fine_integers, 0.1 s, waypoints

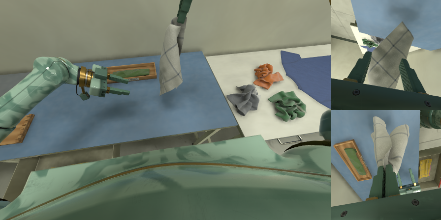R 475 -115 1317, 1 24 -97, -100 0 -1, 2. L 420 107 1112, 6 -82 -57, 100 8 0, 52. Base. Camera 97 -10 1471, 47 -7 -88, -15 -99 0
47505,-11465,131725,-20861,20908,2391,228,42028,10714,111233,15673,16939,-8200,5211,0,0,0

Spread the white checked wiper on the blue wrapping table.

47618,-11533,131756,-20811,20971,2386,191,41986,10739,111320,15747,17026,-8099,5211,31,-18,0
